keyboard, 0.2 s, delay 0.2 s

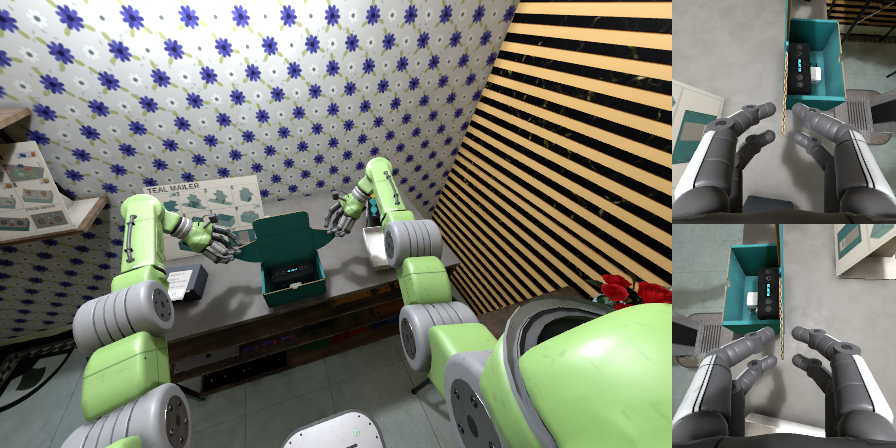R -12 576 559, -57 80 -19, -29 2 96, 18, tips 19 -18 146, 18 17 147, -18 17 146, -18 -17 147. L -334 578 462, 58 80 16, 28 -2 -96, 17, tips 18 16 147, 18 -17 147, -18 -18 146, -18 18 146. Base. Camera 1566, 0 70 71, 100 0 0

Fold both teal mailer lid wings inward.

R> a2 f3 s2 l1 x10 thumb 0 1 0 index 0 -3 0 middle 0 -1 1 ring 0 1 1 L> d2 f2 q1 x12 thumb 0 -3 0 index 0 4 0 middle 0 3 0 ring 0 -4 0
